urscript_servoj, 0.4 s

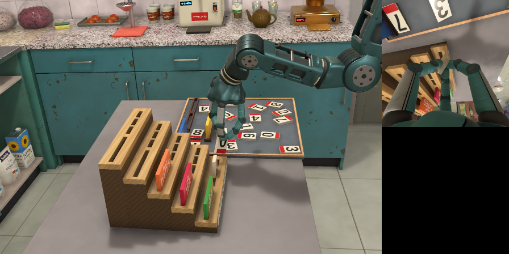R joints -21 9 102 -24 -81 -128, 472 123 107, 3 15 -99, -86 51 5, 8, tips 0 -15 153, 9 5 151, -9 5 151. Torso joints 833. Base. Camera 179 1066 644, 34 -82 -46, -93 -35 -6
servoj([-0.3648, 0.1603, 1.7796, -0.4163, -1.4195, -2.2362])
rq_move(242)
set_thumb([0.000, -0.015, 0.153])
set_index([0.009, 0.005, 0.151])
set_middle([-0.009, 0.005, 0.151])
set_torso([0.833])
set_base([0.000, 0.000, 0.0000])

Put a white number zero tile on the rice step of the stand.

servoj([-0.5822, 0.2103, 1.6564, -0.5968, -1.2796, -2.6947])
rq_move(255)
set_thumb([0.000, -0.002, 0.147])
set_index([0.008, -0.002, 0.149])
set_middle([-0.006, -0.003, 0.148])
set_base([0.000, 0.000, 0.0003])
